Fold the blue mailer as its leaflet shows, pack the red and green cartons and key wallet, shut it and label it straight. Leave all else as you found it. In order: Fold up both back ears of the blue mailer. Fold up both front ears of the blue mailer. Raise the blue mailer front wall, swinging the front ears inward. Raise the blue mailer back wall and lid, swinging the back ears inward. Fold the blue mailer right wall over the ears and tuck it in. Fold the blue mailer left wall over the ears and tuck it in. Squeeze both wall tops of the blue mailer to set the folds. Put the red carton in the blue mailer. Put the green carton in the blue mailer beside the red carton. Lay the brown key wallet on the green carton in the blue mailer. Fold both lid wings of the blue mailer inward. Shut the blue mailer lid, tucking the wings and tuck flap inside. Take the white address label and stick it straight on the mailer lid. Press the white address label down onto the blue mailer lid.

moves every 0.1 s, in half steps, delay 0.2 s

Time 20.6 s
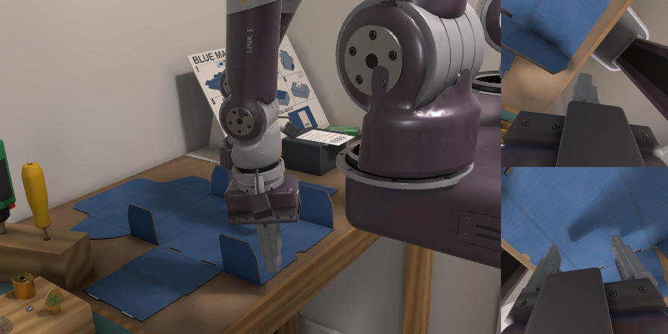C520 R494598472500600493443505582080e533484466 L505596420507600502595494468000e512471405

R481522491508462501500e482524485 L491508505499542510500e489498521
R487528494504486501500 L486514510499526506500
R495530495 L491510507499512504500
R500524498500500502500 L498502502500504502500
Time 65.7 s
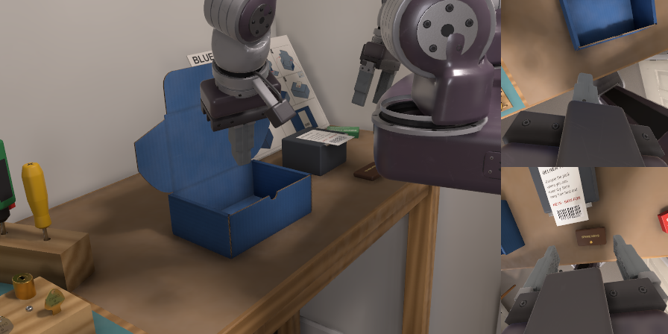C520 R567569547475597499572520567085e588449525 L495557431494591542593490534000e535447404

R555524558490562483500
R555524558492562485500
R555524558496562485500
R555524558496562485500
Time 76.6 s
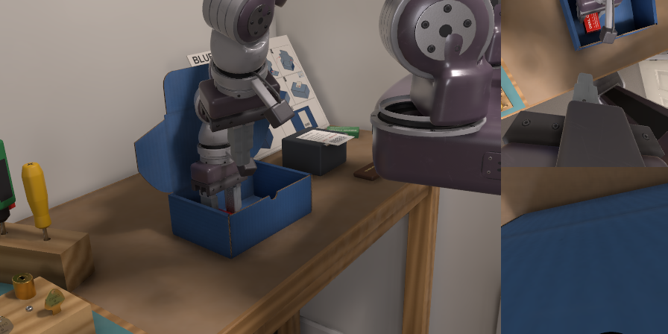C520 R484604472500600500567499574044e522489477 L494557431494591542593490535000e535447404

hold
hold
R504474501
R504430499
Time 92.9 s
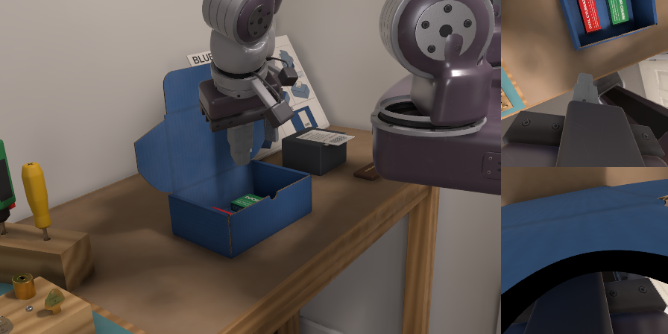C520 R504570492497600500561502579068e543454490 L494557431494591542593490534000e535447404

R576474553496454514500
R576476553496456516500
R574478552496458518500
R574478550497456520500
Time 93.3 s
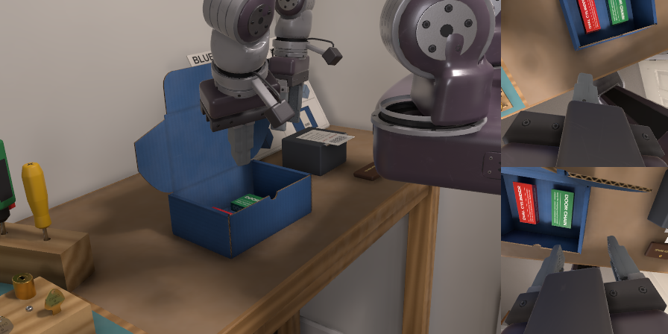C520 R519564503487599494531510594068e557446497 L494557431494591542593490534000e535447404

R574476550497456524500
R576476551500456528500e589498514
R574478550504454533500
R557482540506462529500e555502510
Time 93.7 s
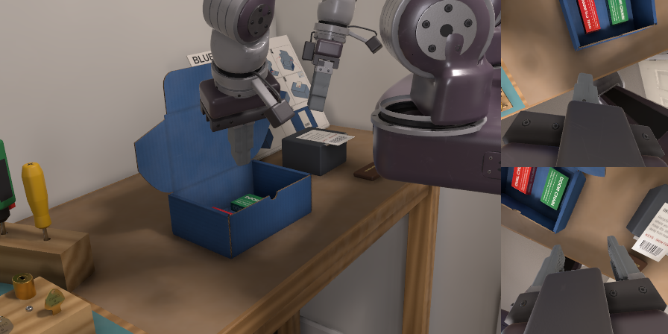C520 R535559514471595486497514599068e578444502 L495557431494591542593490534000e535447404

R528490520504482515500
R505498505502496502500
hold
hold
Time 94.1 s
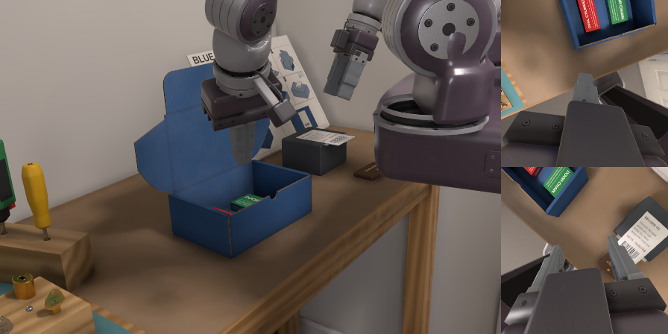C520 R542557519461590483478509597068e585444503 L495557431494591542593490534000e535447404

R502498500
hold
B497507493
B493520481
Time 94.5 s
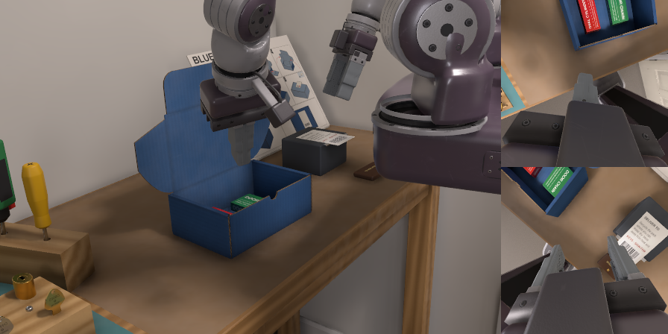C520 R542557519461591483479509597068e585444503 L495557431494591542593490535000e535447404

B488534467
B485545457
B483552451
B482554450
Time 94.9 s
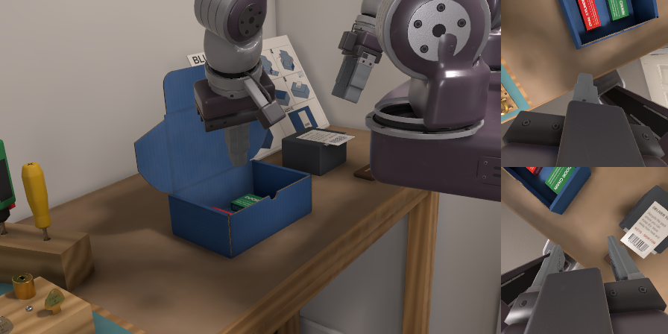C520 R547557510460591486487510599068e588444489 L492557427498591542596490526000e530447395

B484548454
B487539462
B491526474
B496512487
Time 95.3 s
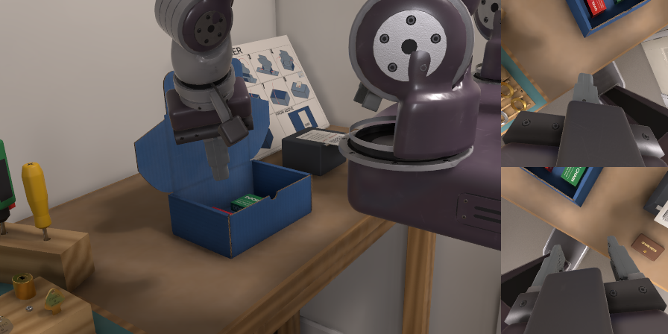C520 R553556491459591492501509600068e591444467 L487557417504590543599490513000e520447382

hold
hold
hold
hold
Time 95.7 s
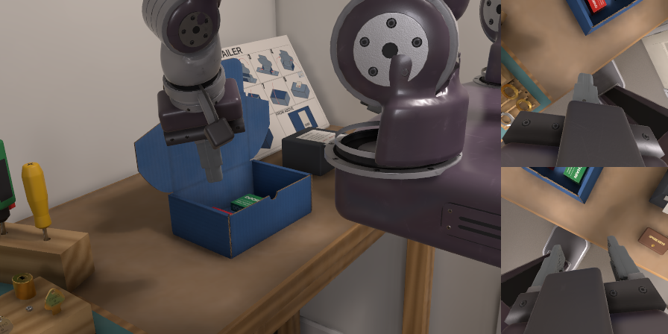C520 R554557491458591493503510599068e591444464 L486557418505591542599490510000e519447381

hold
hold
hold
hold
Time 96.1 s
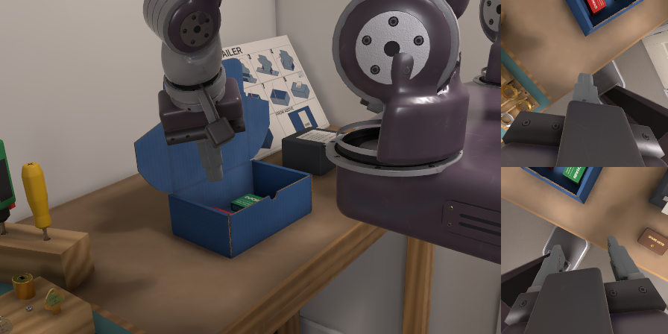C520 R554556490458591493503509600068e591444464 L486557417505591542599490510000e519447381

R506512517487526490516e483496536 Le500500500
R510524532476554481500e471500565 Le500500500
R509530540475564478500e472510559
R509530540479564479500
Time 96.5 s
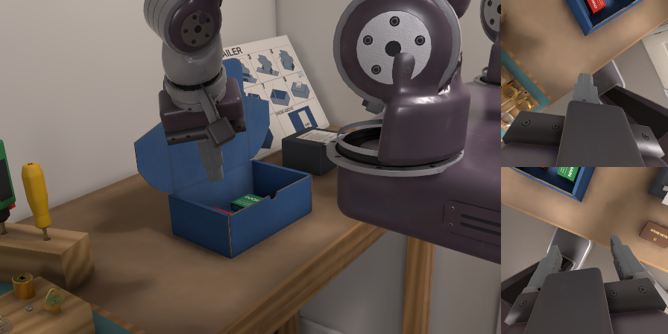C520 R555559494463593492524518596084e588444471 L486557417505591542599490510000e519447381

R511528538482564481500
R511526538486564482500
R511526538488564484500
R509528538490564485500
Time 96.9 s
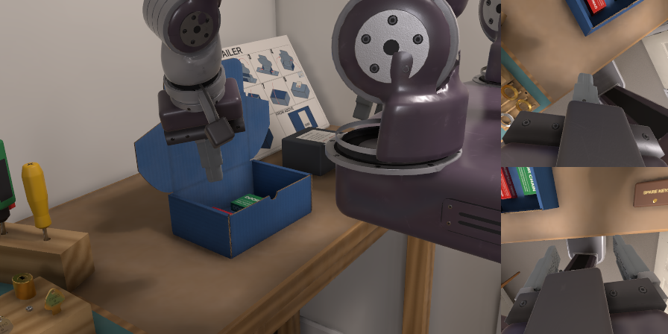C520 R557566502474596493568524570084e583447482 L486557417505591542599490510000e519447381

R509528540492564485500
R509526540494564485500
R509526538494564485500
R509526538494564487500
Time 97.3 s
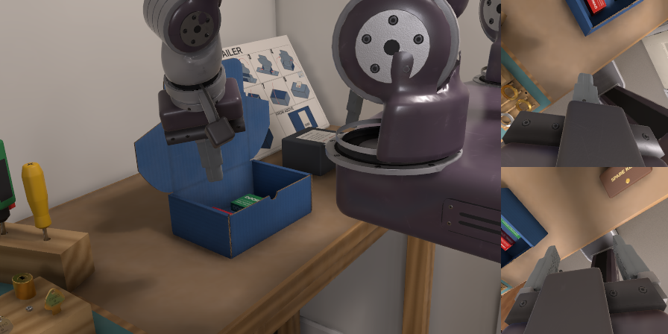C520 R559572511482598496594518528084e579451491 L486557417505591542599490510000e519447381

R509526538494564487500
R511526538496564487500
R509526538497564490500
R509526538501564492500
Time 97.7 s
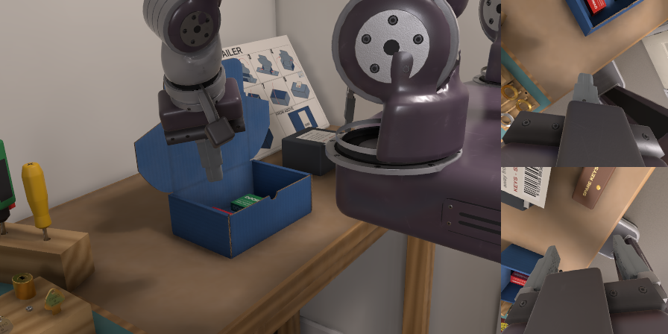C520 R561578520491600497598508481084e576457498 L486557417505591542599490510000e519447381

R509526540506564497500
R507524537512560502500
R503512523510538501500
R501502504
